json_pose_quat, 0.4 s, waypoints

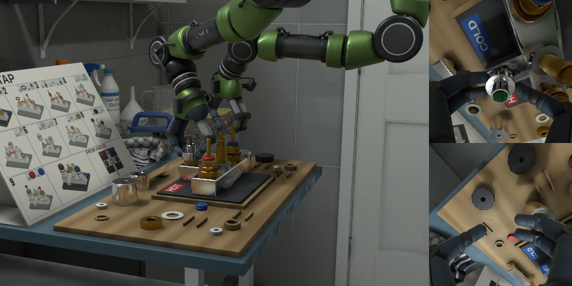R 548 -238 91, 0 0 -100, -84 54 0, 38, tips 0 -28 130, 12 27 131, -12 27 130. L 547 -2 76, 0 1 -100, -87 50 0, 33, tips 0 26 128, 12 -24 130, -12 -23 130. Base. Camera 52 1174 379, 34 -92 -21, -94 -35 0
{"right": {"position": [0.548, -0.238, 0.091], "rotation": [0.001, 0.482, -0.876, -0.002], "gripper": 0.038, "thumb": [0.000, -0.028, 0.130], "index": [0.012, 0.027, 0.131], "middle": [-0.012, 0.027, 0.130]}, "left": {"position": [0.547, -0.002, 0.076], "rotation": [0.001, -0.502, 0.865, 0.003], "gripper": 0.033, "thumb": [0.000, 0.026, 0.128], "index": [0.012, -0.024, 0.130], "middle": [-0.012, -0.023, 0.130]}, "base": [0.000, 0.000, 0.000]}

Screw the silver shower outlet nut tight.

{"right": {"thumb": [0.000, -0.029, 0.129], "index": [0.012, 0.027, 0.130], "middle": [-0.012, 0.026, 0.130]}, "left": {"position": [0.548, -0.003, 0.076], "rotation": [0.000, -0.366, 0.931, 0.001], "gripper": 0.017, "thumb": [0.000, 0.014, 0.123], "index": [0.012, -0.014, 0.126], "middle": [-0.012, -0.014, 0.126]}}
